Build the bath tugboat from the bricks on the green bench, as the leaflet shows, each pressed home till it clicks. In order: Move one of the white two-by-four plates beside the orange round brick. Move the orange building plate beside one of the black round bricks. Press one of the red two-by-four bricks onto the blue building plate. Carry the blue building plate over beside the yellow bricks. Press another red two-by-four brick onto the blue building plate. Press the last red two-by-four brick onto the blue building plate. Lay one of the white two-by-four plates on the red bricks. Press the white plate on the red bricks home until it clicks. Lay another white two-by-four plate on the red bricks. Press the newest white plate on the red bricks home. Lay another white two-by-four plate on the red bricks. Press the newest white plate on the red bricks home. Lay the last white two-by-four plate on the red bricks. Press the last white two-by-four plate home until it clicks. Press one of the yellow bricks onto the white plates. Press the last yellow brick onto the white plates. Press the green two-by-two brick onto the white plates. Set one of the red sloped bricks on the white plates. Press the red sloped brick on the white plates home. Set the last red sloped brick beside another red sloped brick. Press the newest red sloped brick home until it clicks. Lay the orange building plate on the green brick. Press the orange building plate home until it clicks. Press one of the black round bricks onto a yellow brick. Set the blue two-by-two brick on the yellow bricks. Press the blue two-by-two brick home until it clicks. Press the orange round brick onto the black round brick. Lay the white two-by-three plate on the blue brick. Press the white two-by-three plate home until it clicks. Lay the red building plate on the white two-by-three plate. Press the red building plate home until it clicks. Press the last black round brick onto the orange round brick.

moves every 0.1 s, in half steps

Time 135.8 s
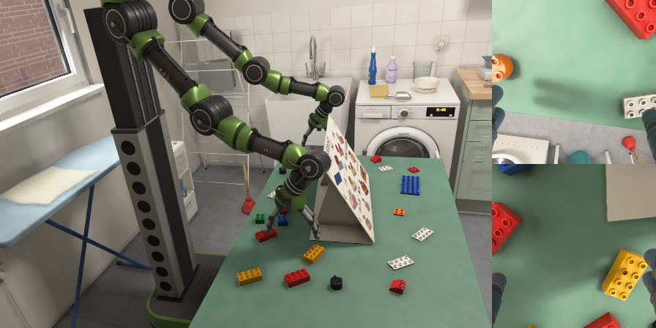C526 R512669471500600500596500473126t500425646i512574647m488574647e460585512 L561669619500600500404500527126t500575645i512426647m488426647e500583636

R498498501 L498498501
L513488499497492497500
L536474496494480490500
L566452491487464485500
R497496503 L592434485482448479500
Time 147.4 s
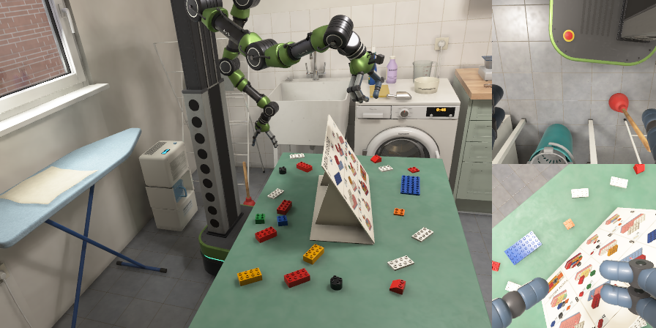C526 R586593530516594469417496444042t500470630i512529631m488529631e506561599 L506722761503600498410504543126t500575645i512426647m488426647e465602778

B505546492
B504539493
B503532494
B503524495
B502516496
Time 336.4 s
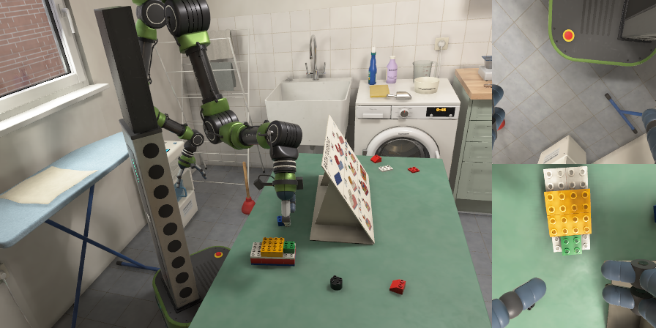C526 R508647459501600504516496599046t500468630i512531631m488531630e464608545 L402724672504600501410504456126t500575645i512426647m488426647e363605653

hold
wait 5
R497498503
hold
hold
hold
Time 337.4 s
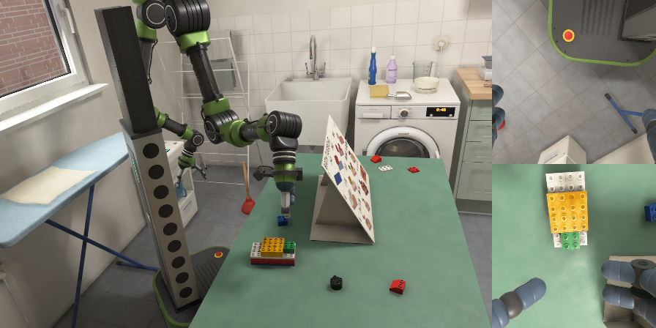C526 R508642460501600504516496599046t500468630i512531631m488531630e464607544 L402724672504600501410504456126t500575645i512426647m488426647e364605653

hold
R498498501 B497495498
B491486495
B484475492
B478466488
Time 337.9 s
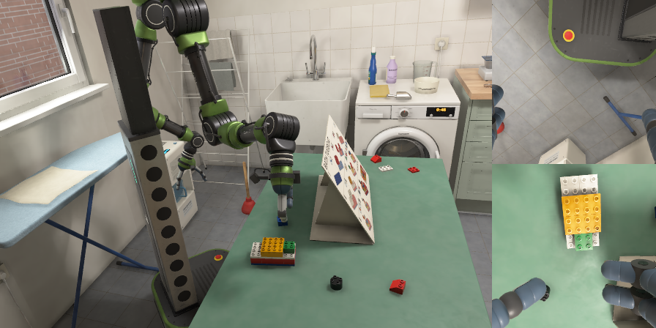C526 R505641452501600503518496598046t500468630i512531631m488531630e463607538 L403725666503600501410503457126t500575645i512426647m488426647e363605648

B473458485
B469451483
B465446481
B463443480
B462442479
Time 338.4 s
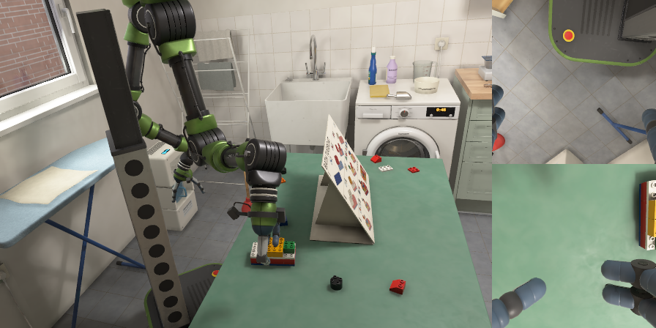C526 R491642413501600504524496597046t500468630i512531631m488531630e454607505 L402724633504600501407504463126t500575645i512426647m488426647e362605621

B463442480
B464445480
B467450482
B472456484
B477463487
